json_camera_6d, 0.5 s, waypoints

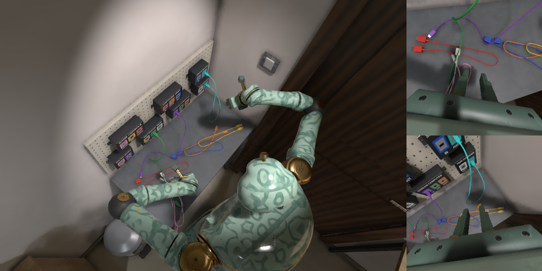R 135 -163 1170, -33 -1 94, 87 -39 30, 23. L -124 213 1222, -30 -2 95, 90 -34 28, 27. Base. Camera 2103, 11 -45 -89
{"right": {"position": [0.135, -0.163, 1.170], "rotation": [-0.365, -0.921, -0.140, 0.870, -0.390, 0.302], "gripper": 0.023}, "left": {"position": [-0.124, 0.213, 1.222], "rotation": [-0.315, -0.942, -0.121, 0.900, -0.336, 0.279], "gripper": 0.027}, "base": [0.000, 0.000, 0.000]}

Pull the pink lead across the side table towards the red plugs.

{"right": {"position": [0.135, -0.164, 1.170], "rotation": [-0.365, -0.921, -0.140, 0.870, -0.390, 0.302], "gripper": 0.023}, "left": {"position": [-0.125, 0.240, 1.249], "rotation": [-0.292, -0.950, -0.112, 0.915, -0.311, 0.258], "gripper": 0.027}, "base": [0.000, 0.000, 0.000]}
